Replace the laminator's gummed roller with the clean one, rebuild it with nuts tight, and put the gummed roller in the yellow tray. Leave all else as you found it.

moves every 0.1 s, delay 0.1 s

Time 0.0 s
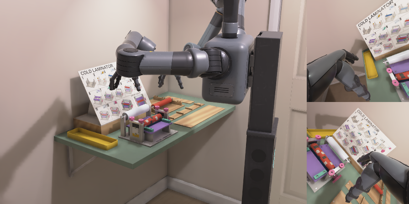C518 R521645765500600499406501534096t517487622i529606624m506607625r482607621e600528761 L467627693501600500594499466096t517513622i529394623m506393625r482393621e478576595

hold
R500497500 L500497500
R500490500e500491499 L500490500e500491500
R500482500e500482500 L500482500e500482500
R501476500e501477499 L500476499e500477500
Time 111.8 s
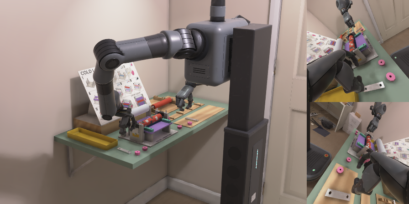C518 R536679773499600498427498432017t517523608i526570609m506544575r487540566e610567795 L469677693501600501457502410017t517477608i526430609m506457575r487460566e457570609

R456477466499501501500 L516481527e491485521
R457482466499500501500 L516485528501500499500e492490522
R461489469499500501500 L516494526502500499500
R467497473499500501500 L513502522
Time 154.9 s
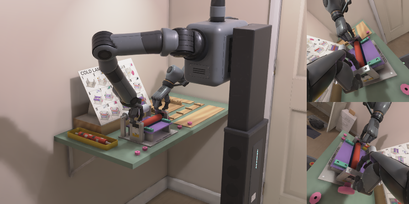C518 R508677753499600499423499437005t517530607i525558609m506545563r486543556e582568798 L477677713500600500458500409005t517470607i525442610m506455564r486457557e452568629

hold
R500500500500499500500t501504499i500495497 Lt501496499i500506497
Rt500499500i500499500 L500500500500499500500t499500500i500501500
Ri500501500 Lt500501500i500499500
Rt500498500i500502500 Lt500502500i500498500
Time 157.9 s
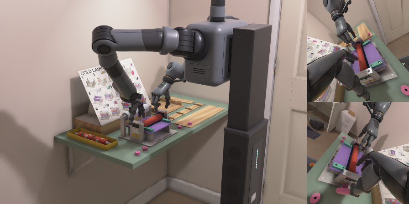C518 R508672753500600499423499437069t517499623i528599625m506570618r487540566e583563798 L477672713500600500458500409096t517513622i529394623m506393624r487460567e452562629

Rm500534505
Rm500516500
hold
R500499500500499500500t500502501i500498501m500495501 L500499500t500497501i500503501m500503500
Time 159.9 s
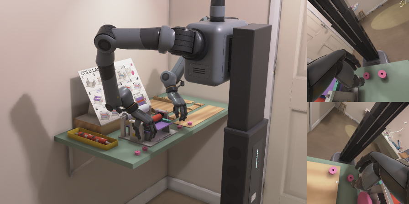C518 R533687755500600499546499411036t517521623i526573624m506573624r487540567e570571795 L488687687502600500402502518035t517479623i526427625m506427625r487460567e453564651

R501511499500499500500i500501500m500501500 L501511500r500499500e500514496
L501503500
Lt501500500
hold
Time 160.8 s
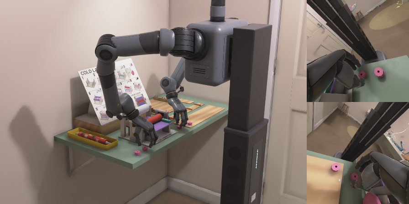C518 R534694755500600499547499412037t517520624i526574625m506574624r487540567e566577794 L489694686501600500402501519037t517480624i526427625m506426624r487459567e453574649

R500508499 L501508499e501509498
L500502500e500502498
hold
hold
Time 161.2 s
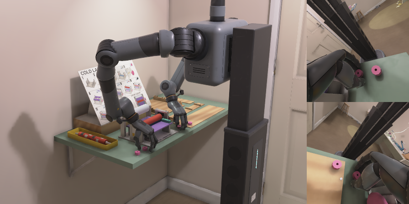C518 R534698754500600499547499412037t517520624i526574625m506574624r487540567e566580793 L488698686501600500402501520037t517480624i526427625m506426624r487459567e453578648

Rt500504500i500497500m500498500 L500500500t500497500i500503500m500502500
Rt500506500i500495500m500495500 Lt500495500i499506500m500504500
Rt500506500
Rt500505500i500495500m500495500 Lt500496500i499506500m500504500
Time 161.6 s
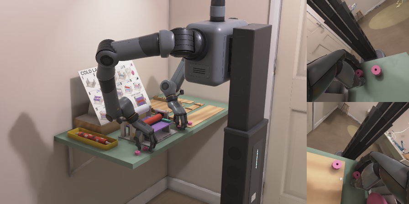C518 R533698754500600499547499412032t517524624i526571625m506572624r487540567e566580793 L488698686501600500402501520032t517478624i526429625m506428624r487459567e453578648

R500500500t500505500i500495500m500495500 Lt500496500i499506500m500504500
Rt500504500i500495500m500495500 Li499506500m500504501
Rt500505500i500495500m500495500 Lt500496500i499506500m500504501
Rt500502499i500499500m500499500 Lt500501500i500501499m500505500
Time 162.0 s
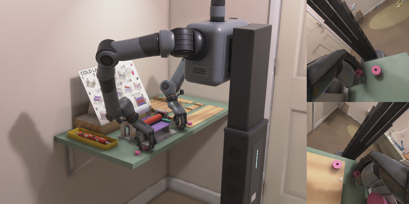C518 R533698754500600499547499412020t517529624i525565625m506565625r487540567e566580793 L488698686501600500402501520022t517473624i525436625m506433625r487459567e453578648

Rt501509497i500497499m500497498r500500498 Li500500499m500506500
Rt501517495i499493498m500494497r500500497 Lm500506500
Rt502522493i499490497m500490496r500500497 Lm500503500
Rt502520493r500500497 Lt500491498i500504499m500502498r500500499
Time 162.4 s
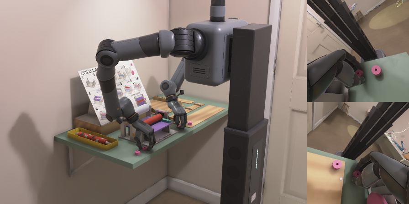C518 R533698754500600499547499412017t517531623i525564625m506565624r487540565e566580793 L488698686501600500402501520021t517475624i525437624m506439625r487459567e453578648

Rt502520493i499489496m500489496r500500497 Lt501483496i499507498m500504497r500500497
Rr500500497 Lt501480494i499509497m500507496
Rr500500497 Lt501486496i499507498m500506497r500500497
Lr500500497
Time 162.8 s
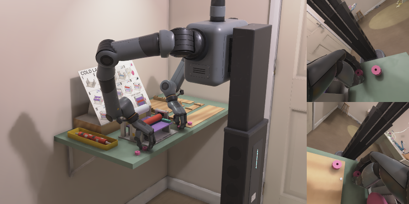C518 R533698754500600499547499412016t517532623i525563624m506565624r487540561e566580793 L488698686501600500402501520017t517472623i525437624m506439624r487459564e453578648

R500499500i499490497r500501497 L500499500r500500497
R500495500 L500494500r500500497
R500489500500499500500 L500488500e498493493
R499480500500496500500r500501498 L500476501500498500500t502487497r500499497e496488484
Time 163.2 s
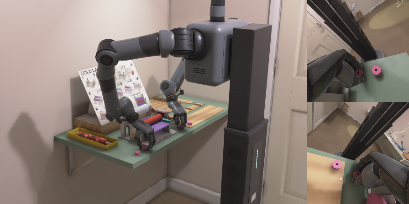C518 R533697754500600499547499412016t517532623i525564624m506565624r487541558e566580793 L488697686501600500402501520017t517472623i525437624m506439624r487459561e453578647

R497473501500491500500 L499466502500494500500e496485477
R493467500500479500500 L496458507500485500500t502486496i499508497m500507497r500499498e496477472
R489464501500467500500 L493456511500476500500t502483495i499509497r500499498
R486468501500459499500 L492463514500471499500t502481495i499510497m500508497
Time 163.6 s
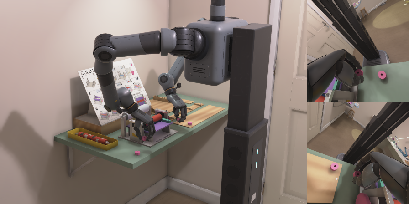C518 R531684755499600499566499425016t517532623i525564624m506565624r486542556e561569793 L487681688500600500400500504017t517472623i525438624m506439624r487458557e451567635

R483473501501455499500 L491470516500468499500t502481494m500509497
R483480501501453499500 L492479515499466500500
R483483501500452499500e466482479 L492483516500466500500i499511496m500509496
R484486502500452500500e468482477 L492487516500467500500
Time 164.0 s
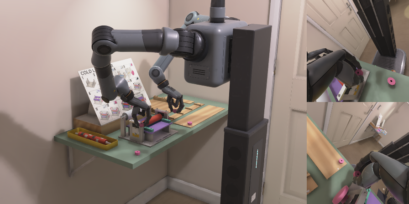C518 R526674755500600499597500474016t517532623i525564624m506565624r486542556e551563787 L484669694501600499407500462016t517471623i525437624m506439625r486458556e452561626

R484488502501453500500 L492490516500467500500
R484490501501453500500 L492493516501466500500
R483491501501453500500 L491495515501466500500
R484493501501453500500 L491496516500467500500
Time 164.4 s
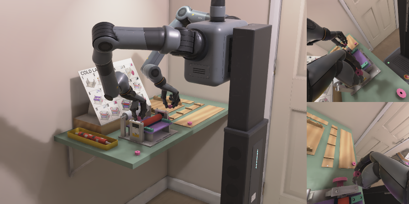C518 R518668756500600499586500552016t517532623i525564624m506565624r486542556e538553776 L479664702501600499443500418016t517471623i525438624m506439624r486458556e454557620

R484494501501454500500 L492497516500467501500
R484495502500454500500 L493499516500467501500
R484496502500453500500 L493501516500467501500
R484498501501453500500e495480486 L492502517500467501500e496502516
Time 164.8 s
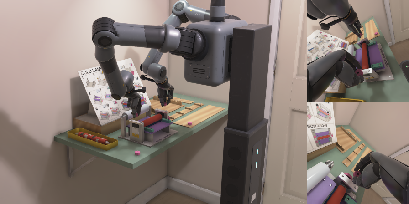C518 R512666757501600499540500592016t517532623i525564624m506565624r486542556e535548772 L476663708501600499483499401016t517471623i525438624m506439624r486458556e453554624

R485499501501455500500e496481488 L492503516500467501500e497513510
R486500500500460500500 L493506513500471501500e496520506
R489503500500467500500 L495508510500476501500e497522507
R494506501500480500500 L497509506500486501500e498516506
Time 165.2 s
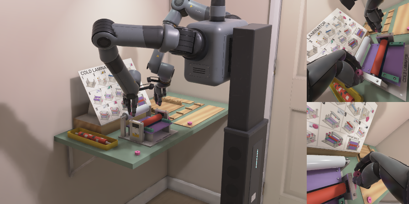C518 R505666757501600500474501597016t517532623i525564624m506565624r486542556e534540767 L472665714502600499530499405016t517471623i525438624m506439624r486458556e452557629

R497507501500493500500 L499509503500495501500
R499505500500499501500 Lt501484495i499509497m500507497
L501502500t501487497i499508498m500505498
hold
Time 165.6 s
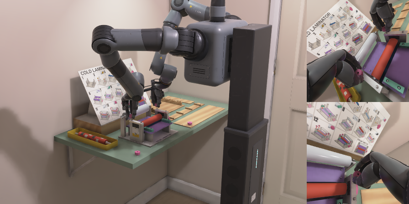C518 R503668758501600500457501590016t517532623i525564624m506565624r486542556e533541766 L471668716501600499543499410017t517472623i525438624m506439624r486458556e452562631

hold
hold
Rt503519494r500501500
hold
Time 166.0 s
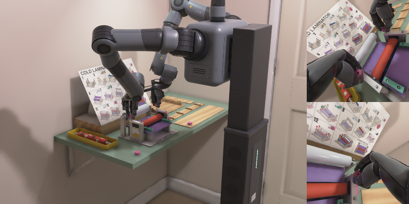C518 R503668758501600500457500590016t517532623i525564624m506565624r486543556e533541766 L472668716501600499543499409017t517472623i525438624m506439624r486458556e452562631

hold
R501502499 L500502500
R501504498 L500504500500499500500
R500505499 L500505500
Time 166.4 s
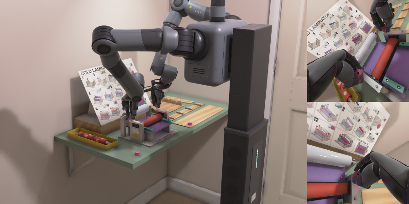C518 R504669757501600500457500590016t517531623i525564624m506565624r486543556e533541766 L472669716501600499543499410017t517472623i525438624m506439624r486458556e452563631

R500505500 L500505501
L500503500
R500501500
Lt501485496
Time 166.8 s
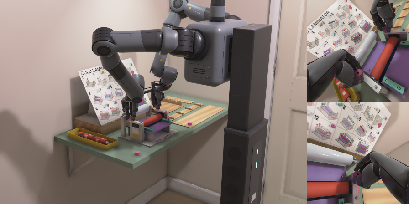C518 R504670757501600500457500590016t517531623i525563624m506564624r486543556e532543766 L472670716501600499543499410017t517472623i525438624m506439624r486458556e451564632

L500501500
Lt501487497
Lt501485495i499509497m500506497
L500501500500501500500t502481494i499510496m500508496
R500501499500504499500 L499501499500504500500t502480494i499511496m500508497
R499501499500511499500 L499500499500511500500t502483495i499509497m500507498
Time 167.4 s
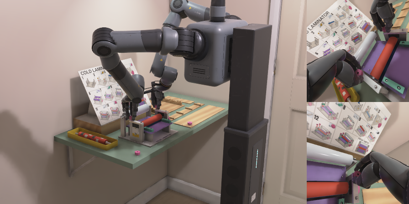C518 R504670757501600500458500591016t517531623i525563624m506564624r486543556e532543766 L472670716501600500542499409016t517472623i525438624m506440624r486458556e451565632

R498501500500528500500 L499500500500528500500t502481494i499511497m500508497
R498501501500545501500 L498501500500545500500
R498501501499553500500 L498501500500553500500
R497501502499555500500 L499501500500555500500i499511496
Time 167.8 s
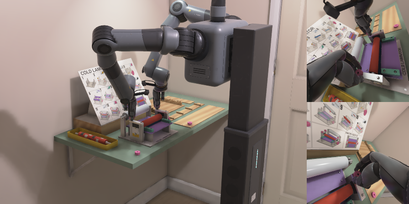C518 R503670757501600500515500599016t517531623i525563624m506565624r486543556e531550768 L472670716500600500485500401016t517471623i525438624m506440624r486458556e452562630

R498501502499555500500 L499501501500555499500e499507520
R498501503500555500500 L499501501499555499500
R499501503500555500500 L499501501499555500500
R499501503499555500500e510520513 L500501501500555500500
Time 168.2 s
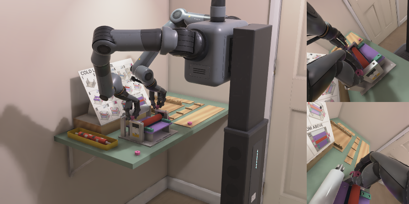C518 R503670758501600500583499556016t517531623i525563624m506565624r486543556e533561773 L472670716501600500417501444016t518472623i525438624m506440624r486458556e451564641

R500501503499556501500 L500501501500555500500
R501501503500556501500 L500501502500555500500
R501501503500555500500 L500501502499555500500
R502501502500555500500 L501501502499555500500
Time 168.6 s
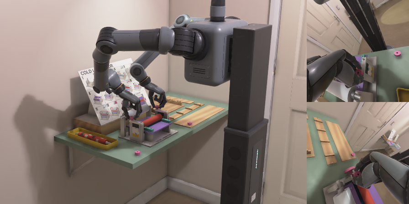C518 R503670758501600499597499477016t517531623i525563624m506565624r486543556e540569780 L472670716501600501403501523016t518472623i525438624m506440624r486458556e455568660

R502501502500555500500 L501501501500555501500
R502501502499555501500e535502523 L502501501500555501500
R503501501500555501500 L502501501500555500500
R503501500500556500500 L502501501499556500500
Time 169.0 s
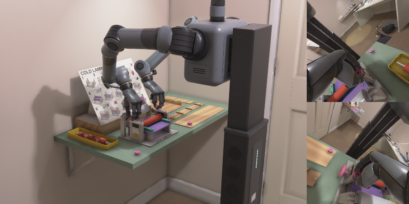C518 R503670758500600500550500414016t517531623i525563624m506565624r486543556e554570789 L472670716502600500450500586016t518472623i525438624m506440624r486458556e462566675

R503501500499556500500 L502501501500556500500t499481494m500506497
R503501499499556501500 L502500500500556500500e518479523
R503501499500555501500 L502500500500555501500
R502501498500555500500 L502500500500555501500
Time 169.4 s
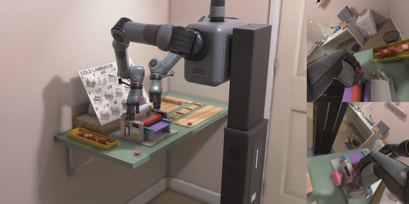C518 R503670758500600499471500404016t516531623i525563624m506565624r486543556e574568796 L472670716501600500529500596016t517471623i525438624m506440624r486458556e469558684

R502501498499555500500 L502500499500556500500
R502501498499556500500 L502500499500556500500
R501501497500556500500 L501500499500555500500
R500500497500555501500e488481498 L501500498499555500500e505480499
